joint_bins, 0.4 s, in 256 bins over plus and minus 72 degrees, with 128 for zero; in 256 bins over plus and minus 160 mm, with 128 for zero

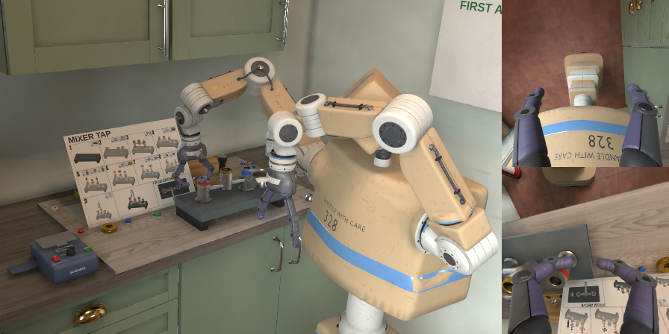R joints -5 132 -10 102 -71 37 109, 245 -564 161, -11 -3 -99, 99 -5 -11, 31, tips 0 -25 130, 0 23 131. L joints 155 -15 -112 83 -49 65 -69, 283 -30 273, 0 0 -100, 0 -100 0, 126, tips 0 75 146, 0 -74 147. Torso joints 518. Base. Camera 949 948 864, -48 -80 -35, -87 49 6

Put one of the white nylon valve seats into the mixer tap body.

129 128 128 129 128 128 128 64 128 128 128 128 128 128 128 128 128 129 128 128 128 255 128 128 128 128 128 128 128 189 100 133
